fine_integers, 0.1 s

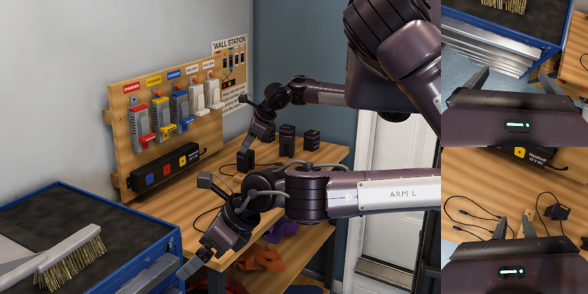R 472 -359 171, 50 -2 -86, 15 -98 12, 32. L 364 303 218, 65 -1 -76, 0 -100 1, 110. Base. Camera 68 941 719, 33 -87 -37, -94 -34 -3
47243,-35863,17096,29518,2756,7945,3221,36401,30285,21835,29385,69,10787,11000,0,0,0

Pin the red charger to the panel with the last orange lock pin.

43988,-36780,14610,30219,3569,5686,3221,36407,30289,21834,29383,67,10794,11000,6,1,1
